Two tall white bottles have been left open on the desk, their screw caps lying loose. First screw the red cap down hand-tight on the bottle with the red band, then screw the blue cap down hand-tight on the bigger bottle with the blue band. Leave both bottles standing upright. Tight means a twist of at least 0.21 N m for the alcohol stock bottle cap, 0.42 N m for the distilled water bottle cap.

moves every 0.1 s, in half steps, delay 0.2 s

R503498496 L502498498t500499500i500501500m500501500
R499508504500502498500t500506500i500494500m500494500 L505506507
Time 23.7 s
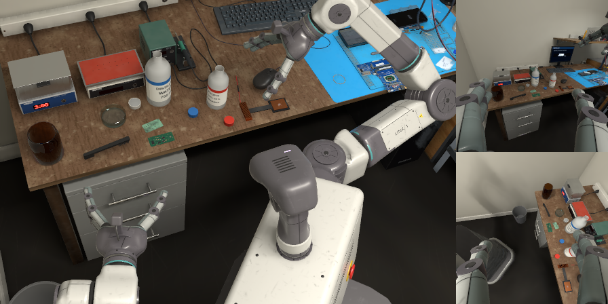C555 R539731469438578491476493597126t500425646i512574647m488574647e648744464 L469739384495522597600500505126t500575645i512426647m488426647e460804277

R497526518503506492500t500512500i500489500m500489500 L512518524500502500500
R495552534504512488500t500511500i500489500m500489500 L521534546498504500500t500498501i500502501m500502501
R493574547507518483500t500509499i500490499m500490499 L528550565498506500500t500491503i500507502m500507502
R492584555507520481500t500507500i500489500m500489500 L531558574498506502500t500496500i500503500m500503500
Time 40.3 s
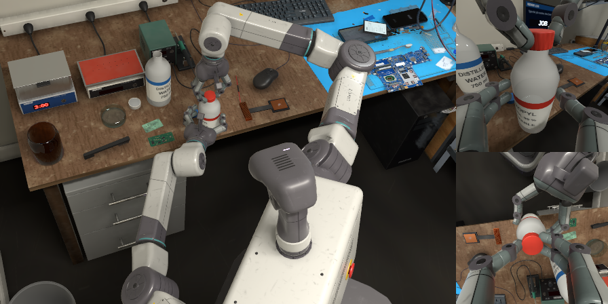C555 R513798504500600500404500471023t500478645i512519646m488519646e605753498 L512820503520529594598500479070t500545646i512458647m488458647e482801355

R507494521502498500500 L503492496t500511500i500488500m500489500
R512496542502494500500 Lt500510500m500489500
R515496561500492500500
R517496571500490500500
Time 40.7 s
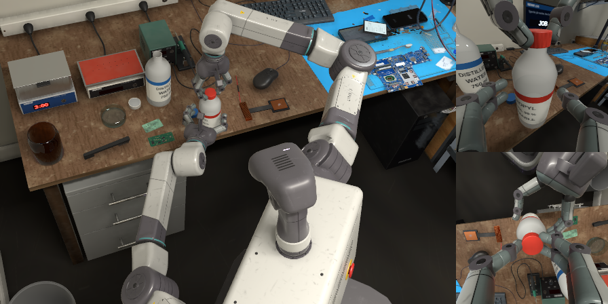C555 R514798510500600500405500469023t500478645i512519646m488519646e606753498 L512819503520529594598500479087t500553646i512449647m488449647e482801356

R517496573502490500500
R519496576502490500500
R519494576500490500500
R517502571500492500500
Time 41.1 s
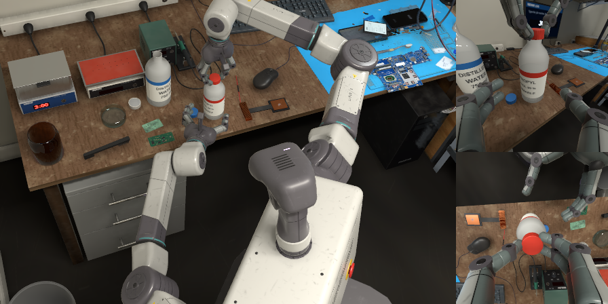C555 R517799526500600500407500462023t500478645i512519646m488519646e606753498 L512819503520529594598500479092t500555646i512446647m488446647e482801356

R515514561502492500500
R512526542
R507532519
R502528502
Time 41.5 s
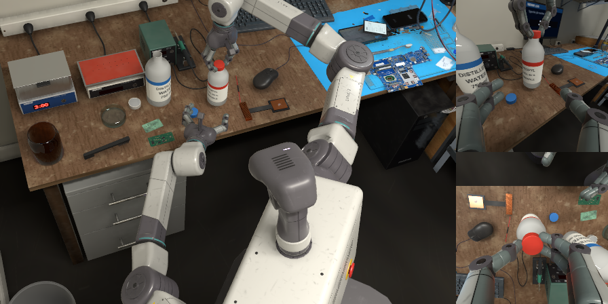C555 R520802540500600500410500457023t500478645i512519646m488519646e604755499 L512819503520529594598500479092t500555646i512446647m488446647e482801355

R501514496
R501504496
hold
hold
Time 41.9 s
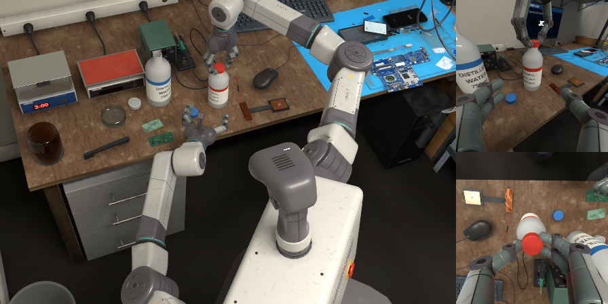C555 R520807540500600500410500457023t500478645i512519646m488519646e604755498 L512819503520529594598500479092t500555646i512446647m488446647e482801355

R502502498t500523491i500480492m500480492
Rt500508498i500493498m500493498
R501502496t500499500i500501500m500501500
hold
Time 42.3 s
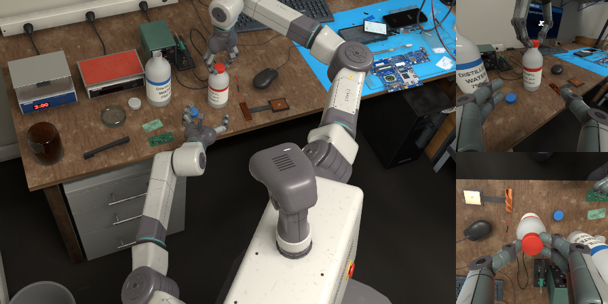C555 R520807540500600501410500457024t500477645i512519646m488519646e604755498 L512819503520529594598500479092t500555646i512446647m488446647e482801355

Rt500499499i500502500m500502500
Ri500503500m500503500
Rt500496500i500506500m500507500
Rt500495500i500506500
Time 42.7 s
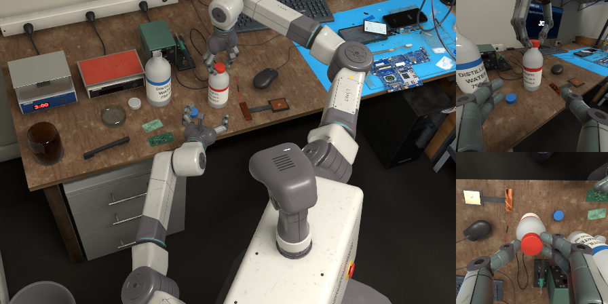C555 R520807540500600500410500457029t500475645i512521646m488521646e604755498 L512820503520529594598499479092t500555646i512446647m488446647e482801355

hold
Rt500497500
R503492496500496500500t500494500i500504500m500504500 L501494492t500502500i500498500m500498500
R503472496500482500500t500492500i500506500m500506500 L497488477t500505500i500495500m500495500
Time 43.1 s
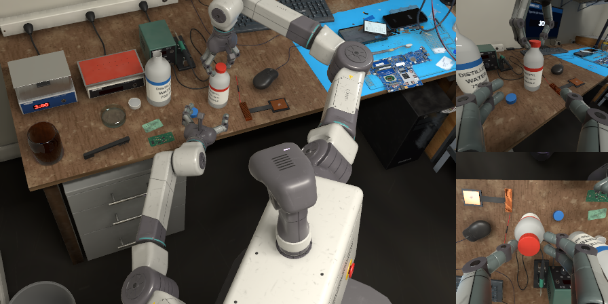C555 R520808540500600500410500457040t500469645i512527646m488527646e604755498 L512819503520529594598500479092t500555646i512446647m488446647e482801355

R499452496502462500500 L488482460i500495500
R492452489506432503500t500500501 L465474448500494500500
R483464479512406504500 L441468447498488500500
R477478476518396503500t500503500i500498500m500498500 L426464454498486500500
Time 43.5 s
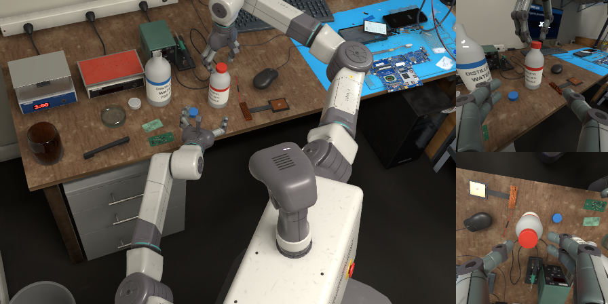C555 R519801540499600502425501433052t500463645i512532646m488532646e604755498 L508817496518529594598500481101t500559646i512442647m488442647e476803349

R474492474520394501500t500506498i500495499m500495499 L419466461500486502500
R472500473522392499500t500501500i500501500m500501500 L414466465500484500500
R472504471525392496500i500501500m500501500 L416464465500482500500
R472508471524392491500t500499501 L426468466500484500500
